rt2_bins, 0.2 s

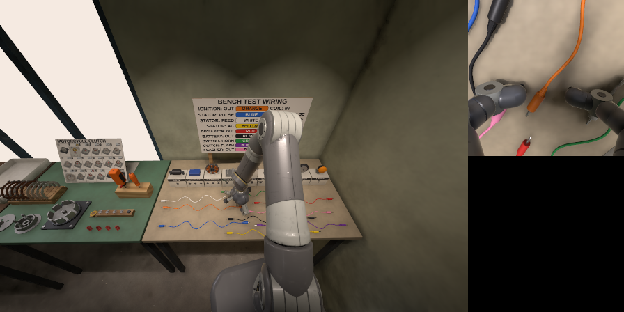R 525 -14 9, 3 1 -100, 96 26 3, 41, tips 0 -33 158, 30 122 159, 0 31 160, -30 122 159. Base. Camera 22 138 907, 71 -17 -68, -23 -97 0

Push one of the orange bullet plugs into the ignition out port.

0 128 128 122 128 128 128 185 128 128 128 128 128 128 128 128 128 128 128 128 128 128 128
